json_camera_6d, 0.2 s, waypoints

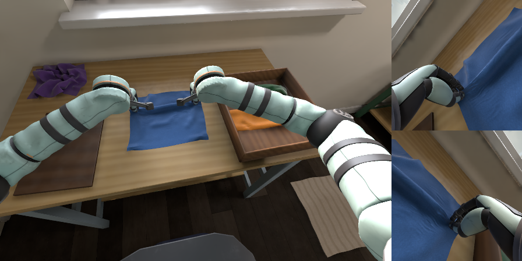R -3 -101 625, -6 51 86, -18 -85 50, 0, tips 13 37 102, 17 48 104, 4 49 103. L -206 -73 596, -5 51 86, 19 85 -49, 0, tips 13 -36 102, 17 -48 104, 4 -47 104. Base. Camera 491, 5 -54 -84
{"right": {"position": [-0.003, -0.101, 0.625], "rotation": [-0.981, 0.128, -0.144, -0.183, -0.849, 0.496], "gripper": 0.000, "thumb": [0.013, 0.037, 0.102], "index": [0.017, 0.048, 0.104], "middle": [0.004, 0.049, 0.103]}, "left": {"position": [-0.206, -0.073, 0.596], "rotation": [0.981, -0.135, 0.141, 0.188, 0.848, -0.495], "gripper": 0.000, "thumb": [0.013, -0.036, 0.102], "index": [0.017, -0.048, 0.104], "middle": [0.004, -0.047, 0.104]}, "base": [0.000, 0.000, 0.000]}

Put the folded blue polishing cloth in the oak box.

{"right": {"position": [-0.002, -0.109, 0.608], "rotation": [-0.981, 0.127, -0.144, -0.182, -0.851, 0.492], "gripper": 0.000, "thumb": [0.014, 0.040, 0.101], "index": [0.017, 0.044, 0.103], "middle": [0.004, 0.049, 0.103]}, "left": {"position": [-0.204, -0.081, 0.580], "rotation": [0.981, -0.133, 0.141, 0.186, 0.852, -0.490], "gripper": 0.000, "thumb": [0.014, -0.041, 0.100], "index": [0.017, -0.042, 0.102], "middle": [0.004, -0.046, 0.103]}, "base": [0.000, 0.000, 0.000]}
